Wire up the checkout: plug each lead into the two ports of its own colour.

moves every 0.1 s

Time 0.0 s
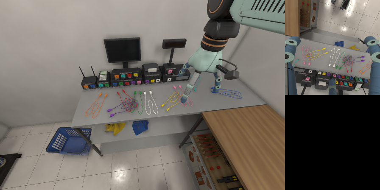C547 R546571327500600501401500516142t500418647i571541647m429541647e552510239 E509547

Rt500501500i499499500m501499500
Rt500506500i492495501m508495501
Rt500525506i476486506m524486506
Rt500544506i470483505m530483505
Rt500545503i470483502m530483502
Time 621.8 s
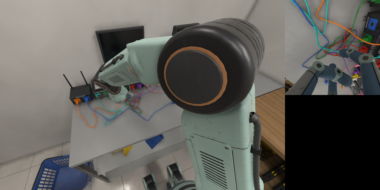C547 R474623355512593534532463588036t500529602i522512646m479513646e520522282 E479547

R558500513498516500500
R559500513499516500500
R559500513499517500500
R558500513499517500500
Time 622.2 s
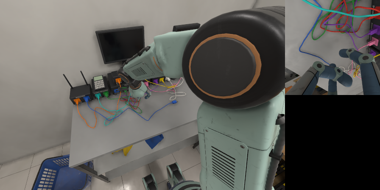C547 R497623360518594529550466579036t500528602i522512646m479513646e528519282 E479547

R558500513499516500500
R558500513499516500500
R559502512499517500500
R558505511500517500500
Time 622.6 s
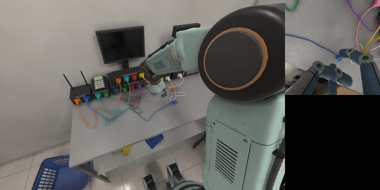C547 R526624366524595522571468563036t500528602i522512646m479513646e534518283 E479547

R558508510500516500500
R556515507499516500500
R550521505499515500500
R538524502500511500500
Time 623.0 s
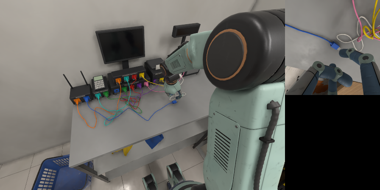C547 R549631368527595515584469546036t500529602i522512646m479513646e539520288 E479547

R525524501500507500500
R512518500500504500500
R504512500
R500506500
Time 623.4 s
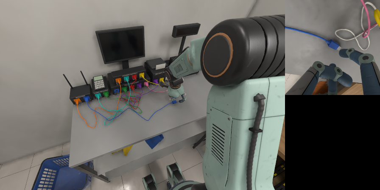C547 R554638369527595513586470542036t500528602i522512646m479513646e540523293 E479547

hold
R500500500
hold
R500500500500501500500
R499501501
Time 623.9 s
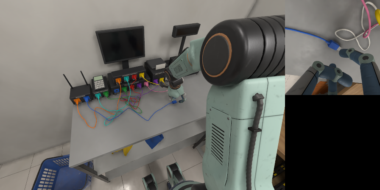C547 R553639369528595513586469541036t500529602i522512646m479513646e540523294 E479547

R498503501500502500500
R497504502
R497504502501502499500
R497504502500502499500
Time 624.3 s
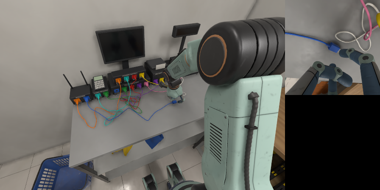C547 R552640369529595513587469538036t500528602i522512646m479513646e539524295 E479547

R497504501500502500500
R497504502500502500500
R498504501500502500500
R498504501500502500500
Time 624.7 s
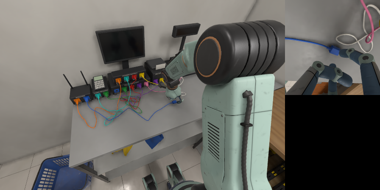C547 R551642370529595512588469536036t500528602i522512646m479513646e539526297 E479547

R497504502500502500500
R497504502500502500500
R497504502500502500500
R498504501501502500500
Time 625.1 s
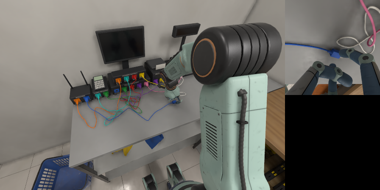C547 R550644371529595511589469533036t500529602i522512646m479513646e538527299 E479547

R498504501501502500500
R498505501500501500500
R499505501
R500506500
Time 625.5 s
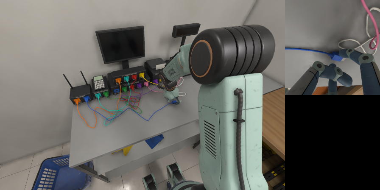C547 R550646371530595511590469532036t500528602i522512646m479513646e538528300 E479547

R500506500
R500505500
R500504500
R500504500
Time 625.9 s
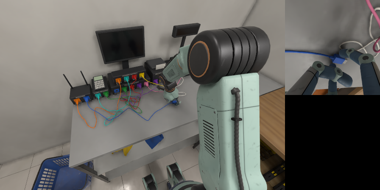C547 R550648371530595511590469532036t500529602i522512646m479513646e538529301 E479547

R500504500
R500504500
R500500500i499500501
Ri499499501
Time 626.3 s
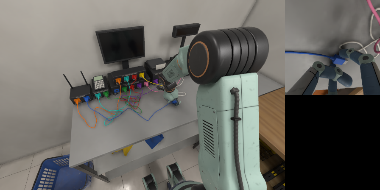C547 R549648371530595511589468532036t500528602i521513647m479513646e537529302 E479547

hold
hold
Ri501500500
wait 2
R501500499
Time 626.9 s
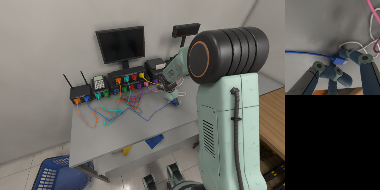C547 R549648371530595511589468532036t500528602i522512647m478513646e538529302 E479547

hold
R500500500
Ri499500500
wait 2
Ri486492499m514492499
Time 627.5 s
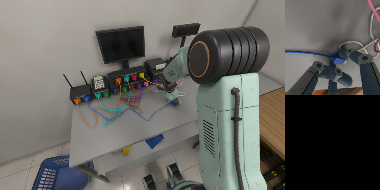C547 R550648371530595511590469532035t500528602i521512647m479513647e538529302 E479547

Ri480488492m520488493
R500500500i479487490m520488491
Ri476486483m523488485
Ri475490483m525491484
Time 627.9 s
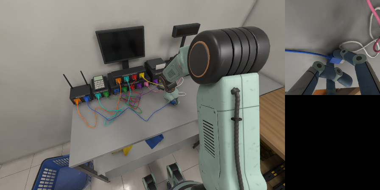C547 R550648371530595511589468532022t500529602i514501644m486501644e538529301 E479547

Ri476493485m525494485
Ri476497487m524497487
hold
hold
R500493500
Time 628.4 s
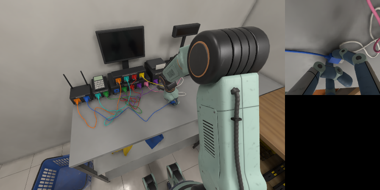C547 R550648371530595511589469532021t500528602i514500644m486500644e538529301 E479547

R498485500500499500500
R491473498500494500500
R481464495500489500500
R470462491500484499500
